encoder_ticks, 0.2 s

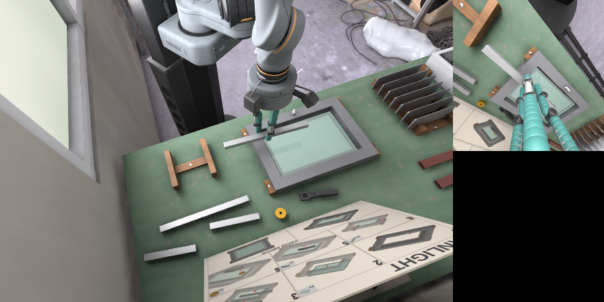R joints -2 38 14 134 -12 37 80, 424 -152 86, 0 -2 -100, -84 55 -1, 24. Torso joints 761. Base. Camera 640 -485 661, -39 33 -86, 75 66 -9
2022,2483,2204,3572,1915,2465,2956,24,761,0,0,2048

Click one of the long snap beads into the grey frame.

1947,2466,2198,3582,1915,2470,3028,14,761,0,0,2048
